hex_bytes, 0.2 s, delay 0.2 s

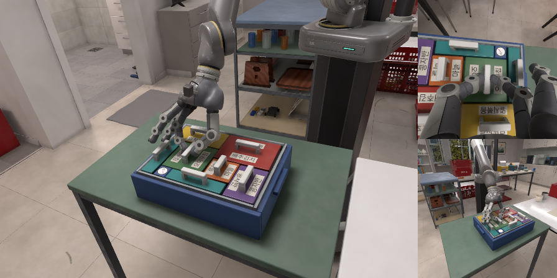R -86 428 605, -32 84 -44, -88 -9 47, 8, tips 0 -17 175, 30 96 176, 0 14 176, -30 94 176. Camera 1287, -5 56 83, 100 9 0

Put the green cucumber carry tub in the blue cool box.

8358077A5800800800F148007718348008008008008C384F800800800
